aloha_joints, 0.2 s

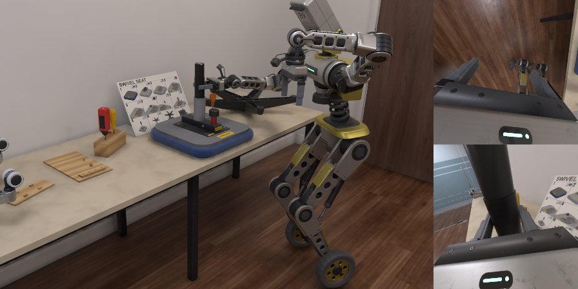R joints -5 53 3 110 -142 10 15, 538 -361 941, 98 20 -1, 20 -98 0, 51. L joints -13 127 24 95 126 -93 18, 388 382 1086, 0 0 -100, 0 -100 0, 110. Torso joints 336. Base. Camera 1098 1784 1528, -27 -88 -38, -96 29 2
[-0.228, 2.213, 0.416, 1.655, 2.203, -1.629, 0.316, 1.00, -0.093, 0.917, 0.053, 1.927, -2.475, 0.179, 0.267, 0.47, 0.336, 0.000, 0.000, 0.000]

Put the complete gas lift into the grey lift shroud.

[-0.225, 2.210, 0.414, 1.658, 2.202, -1.629, 0.316, 1.00, -0.100, 0.899, 0.038, 1.910, -2.482, 0.149, 0.249, 0.38, 0.337, 0.000, 0.000, 0.000]
